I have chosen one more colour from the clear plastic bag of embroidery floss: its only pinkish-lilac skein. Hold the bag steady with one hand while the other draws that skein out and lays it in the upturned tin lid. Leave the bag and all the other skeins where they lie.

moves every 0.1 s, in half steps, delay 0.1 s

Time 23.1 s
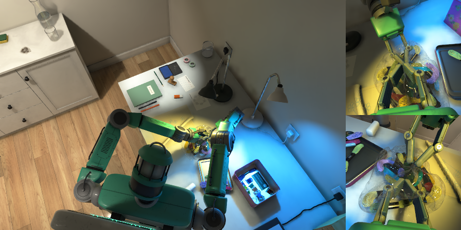C561 R545889425430558457448499585000e549809384 L537879423571567522530500404003e422805414

R480496479503494494500e468484504
R482496484502496495500
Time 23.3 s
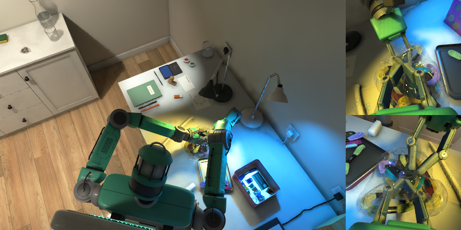C561 R543889422433559456445499584000e545806385 L537879423571567522530500404003e422805414

R487494489503496496500
R493496492501498497500
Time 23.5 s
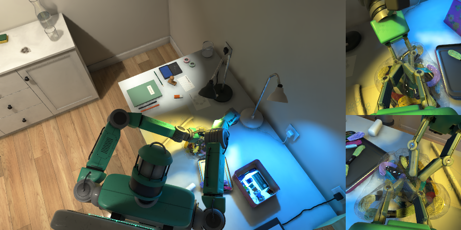C561 R541889421434561456444500583000e543804385 L537879423571567522530500404003e422805414

hold
hold
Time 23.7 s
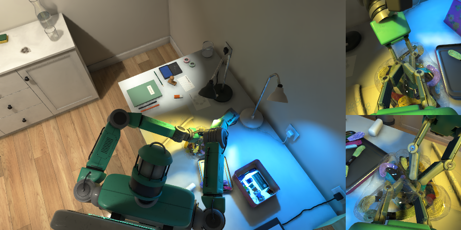C561 R541889421435562456444500583000e542804385 L537879423571567522530500404003e422805414

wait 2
R497496499
R498498501
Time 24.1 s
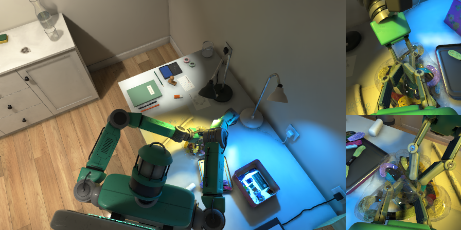C561 R541889421435562455443500582000e542804385 L537879423571567522530500404003e422805414

R498498501
hold
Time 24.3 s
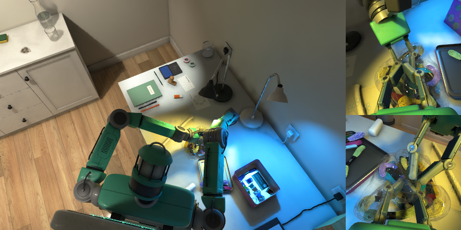C561 R541889421435562455443500582000e542805385 L537879423571567522530500404003e422805414

hold
R495496496502500499510
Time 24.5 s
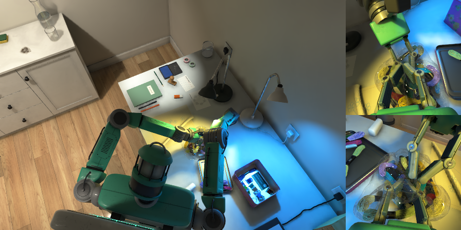C561 R541889421435562455443500582000e542805385 L537879423571567522530500404003e422805414

R493496492503500496515
R490496490504500495500
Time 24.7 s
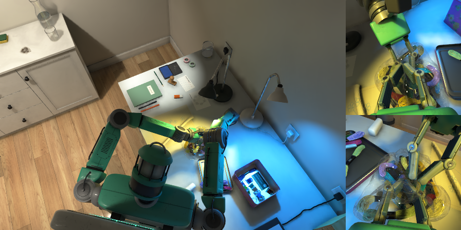C561 R540889421436563456444500583000e541803385 L537879423571567522530500404003e422805414

R489496488504500495523e495486498
R489496488503500494500e497486499
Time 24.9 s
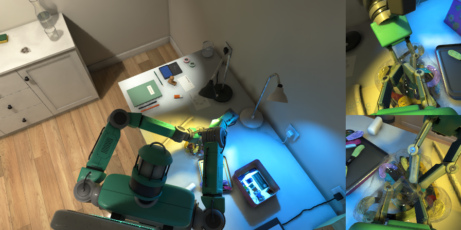C561 R539889419437564457444499583009e540801384 L537879423571567522530500404003e422805414

R492496489503500494515e490488499
R493498492
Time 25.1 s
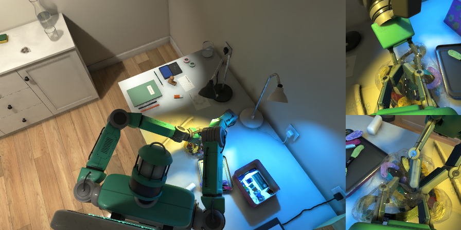C561 R539889418438566458444500583024e539798384 L537879423571567522530500404003e422805414

R495500496501500497500
R496508497501500497500
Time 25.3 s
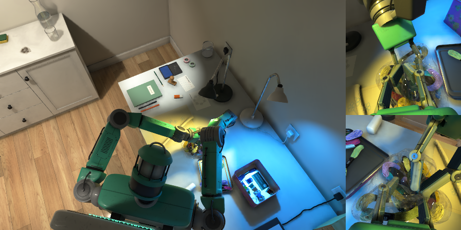C561 R538890418439567458444500583024e538798384 L537879423571567522530500404003e422805414

R497512499
R497512499502500499500
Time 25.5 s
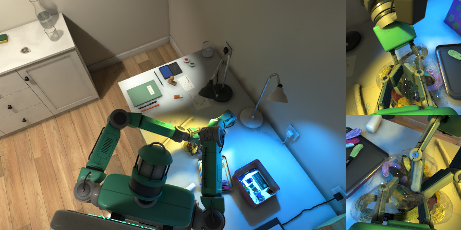C561 R538891418439567458444500583024e538799384 L537879423571567522530500404003e422805414

R499510498
R498504496502500499500
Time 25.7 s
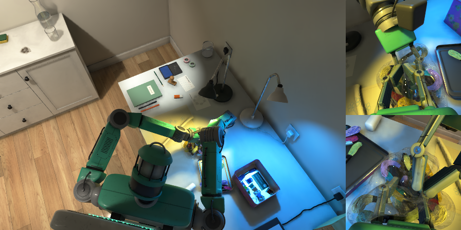C561 R538893418439568459444500583024e538800384 L537879423571567522530500404003e422805414

hold
hold
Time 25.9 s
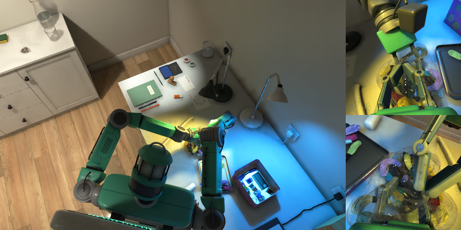C561 R538893418439568459444499583024e538800384 L537879423571567522530500404003e422805414

R497498499
hold
R496500497501500497500
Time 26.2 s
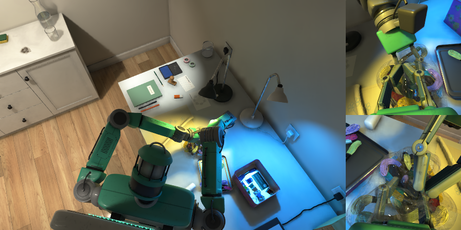C561 R538893418439568459443499583024e538800384 L537879423571567522530500404003e422805414

R493500495
R491502496501500497500
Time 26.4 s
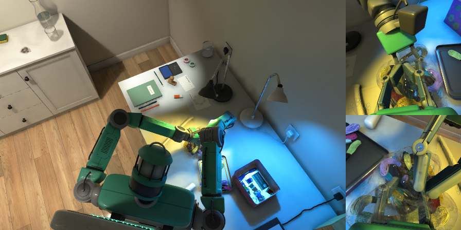C561 R538893418440569459443500583024e537799384 L537879423571567522530500404003e422805414

R491502496
R494502497
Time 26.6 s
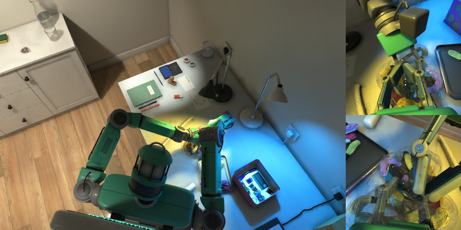C561 R537894418440569459444500583024e537799384 L537879423571567522530500404003e422805414

hold
R496498497502500499490
